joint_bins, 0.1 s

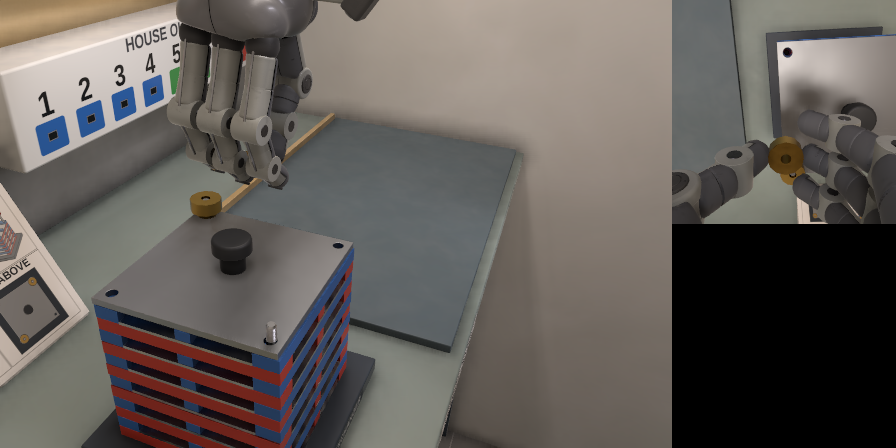R joints 23 32 57 91 -53 86 -84, 595 169 251, 1 0 -100, -14 99 -1, 25, tips 0 -24 175, 30 19 177, 0 24 179, -30 19 177. Torso joints 764. Base. Camera 270 530 462, 47 -72 -51, -82 -57 4

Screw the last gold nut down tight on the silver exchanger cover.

128 128 135 133 126 127 106 16 128 128 128 128 128 128 128 128 128 128 128 128 128 128 128 128
